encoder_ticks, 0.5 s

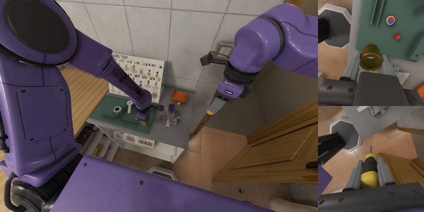R joints 145 40 67 114 98 108 -40, 377 -117 358, 0 0 -100, 94 -33 0, 30. L joints 148 1 15 127 -15 -28 132, 390 166 92, 0 0 -100, 100 3 0, 45. Torso joints 797. Base. Head 14 54. Camera 120 18 653, 56 14 -81, 25 -97 0
3700,2503,2809,3348,3168,3277,1591,30,3735,2057,2220,3489,1880,1731,3546,45,797,0,0,2048,2210,2668

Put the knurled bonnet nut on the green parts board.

3701,2503,2809,3348,3168,3278,1591,20,3650,2022,2194,3477,1841,1830,3504,35,798,0,0,2048,2208,2667
